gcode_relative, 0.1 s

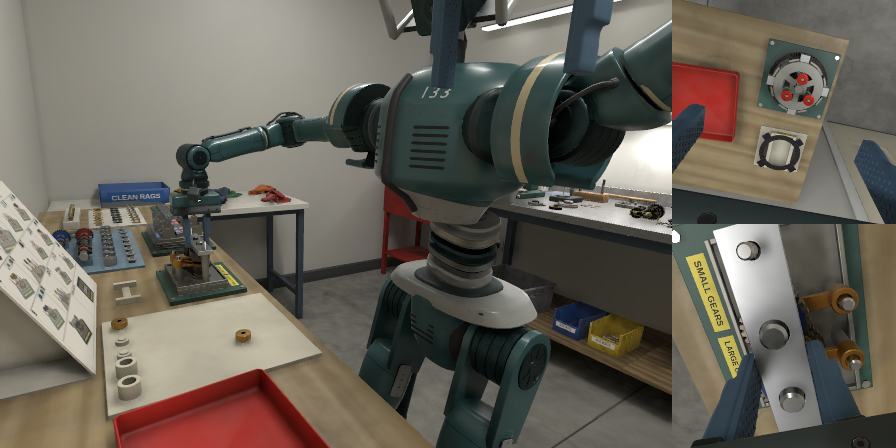R 368 -474 103, 0 0 -100, 100 0 0, 33. L 289 300 433, 0 0 -100, 0 100 0, 110. Base. Camera 564 515 379, -50 -83 -23, -86 51 3

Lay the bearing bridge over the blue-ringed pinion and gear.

T1 G91 G1 X0.0 Y-0.1 Z-0.3 A0.0 B0.0 C0.0 S43.5
